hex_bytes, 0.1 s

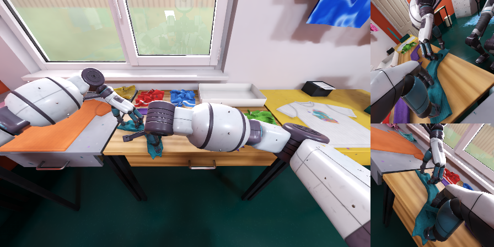R -135 441 360, -2 100 0, -39 0 92, 60, tips 22 18 154, 30 98 155, 6 98 154. L -295 441 489, 0 100 1, -99 0 17, 60, tips 21 -18 153, 29 -98 155, 5 -98 154. Base. Head 0 42. Camera 1223, 0 67 74, 100 0 0

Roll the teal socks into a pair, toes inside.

82D7E48017F380783C80A8008008008008008008008008008057FE7FE8097F88387ED800800800800800800800800800800800800800800
